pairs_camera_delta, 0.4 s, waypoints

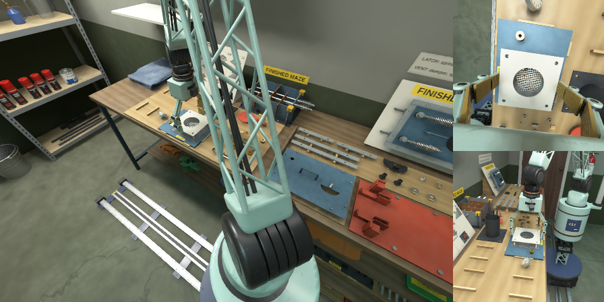R -182 -153 968, 0 67 74, 55 -62 56, 155. Base. Camera 678, 0 -67 -74

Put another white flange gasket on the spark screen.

position x=+1 y=+5 z=+5 rotation rx=+0.4 ry=-0.1 rz=+0.1 grip=-6
